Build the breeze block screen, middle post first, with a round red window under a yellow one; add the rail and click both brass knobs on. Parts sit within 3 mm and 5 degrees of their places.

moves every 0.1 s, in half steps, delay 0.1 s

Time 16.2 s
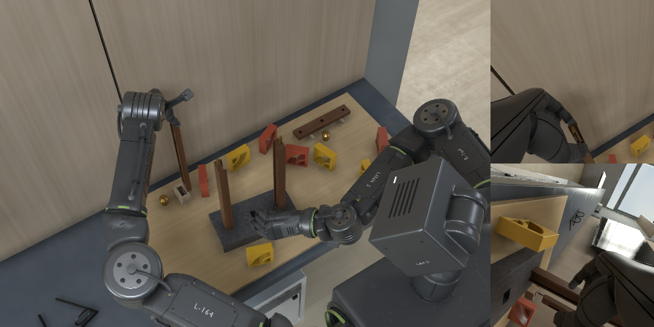C553 R491795430447537576418500443021t512516604i513562605m505536562r492534556l482533550e588755457 L446743460533593518548500412011t512478605i513443605m505464554r492467549l482467545e441722358

L592488469500510500500
L593506478499508498500
L594524487499508498500r500499499l500499499
L593534492499508498500
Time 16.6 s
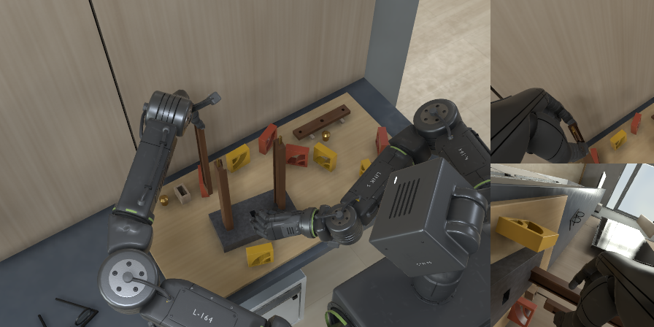C553 R491795430447537576418500443021t512516604i513562605m505536562r492534556l482533550e588755457 L462739454533593517543501410012t513477605i513443605m505463553r492466548l482466544e441719354

L588538493
L582538487500506500500
L570534479r499499499
L553528468e497500492
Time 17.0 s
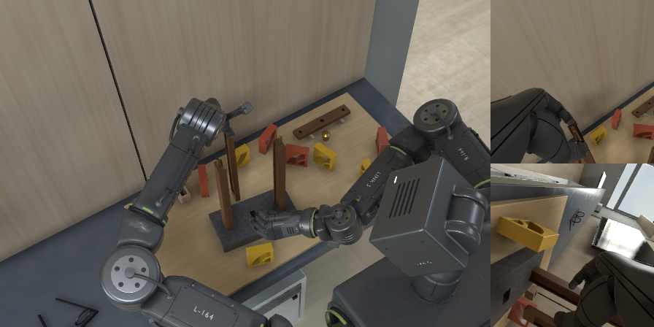C553 R491795430447537576418500443021t512516604i513562605m505536562r492534556l482533550e588755457 L477745453534593515540500408012t513477605i513443605m505463553r492465547l482465543e441720356

L539520460
L527514456
L519510464
L511504476
